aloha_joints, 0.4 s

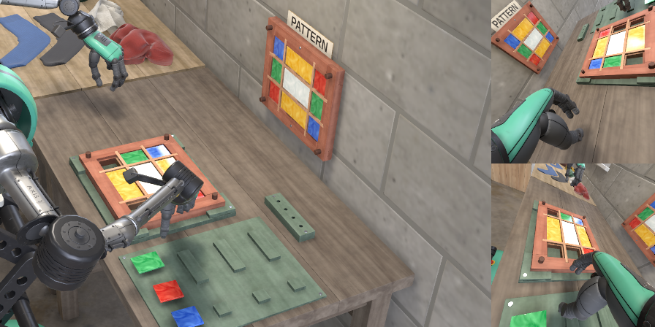R joints 23 70 -36 115 92 -53 -32, 390 -206 63, -11 9 -99, 50 86 2, 64, tips 15 7 124, 24 86 125, 6 86 125, -10 41 66, -21 39 60. L joints 24 80 -29 108 95 -51 -30, 454 323 116, 0 0 -100, -70 71 0, 26, tips 15 -26 125, 24 -67 126, 7 -67 125, -10 -40 66, -22 -39 59. Torso joints 290. Base. Camera -173 -1449 1159, 43 71 -57, 88 -48 7
[0.418, 1.390, -0.507, 1.879, 1.665, -0.890, -0.523, 0.27, 0.015, -0.026, 0.125, 0.024, -0.067, 0.126, 0.007, -0.067, 0.125, -0.010, -0.040, 0.066, -0.022, -0.039, 0.059, 0.397, 1.216, -0.631, 2.004, 1.601, -0.928, -0.554, 0.67, 0.015, 0.007, 0.124, 0.024, 0.086, 0.125, 0.006, 0.086, 0.125, -0.010, 0.041, 0.066, -0.021, 0.039, 0.060, 0.290, 0.000, 0.000, 0.000]

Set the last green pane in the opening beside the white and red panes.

[0.418, 1.390, -0.507, 1.879, 1.664, -0.890, -0.523, 0.27, 0.014, -0.026, 0.125, 0.024, -0.068, 0.126, 0.007, -0.067, 0.125, -0.010, -0.041, 0.065, -0.022, -0.040, 0.059, 0.320, 1.330, -0.586, 2.018, 1.794, -0.989, -0.973, 0.67, 0.015, 0.008, 0.124, 0.024, 0.086, 0.125, 0.006, 0.086, 0.125, -0.010, 0.041, 0.066, -0.021, 0.039, 0.059, 0.290, 0.000, 0.000, 0.000]
